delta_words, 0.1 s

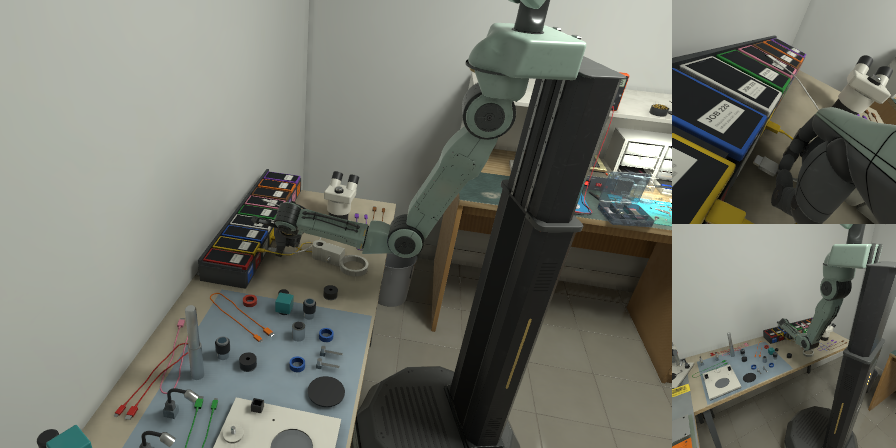R -122 966 1400, -18 98 5, 23 -1 97, 0, tips 22 46 129, 25 63 132, 8 54 76, -13 52 68. Base. Camera 1745, 3 52 86, 100 -6 0

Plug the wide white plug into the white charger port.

R left 1 tipright 1t501504498i500497498m500499503r500499503 B500500500
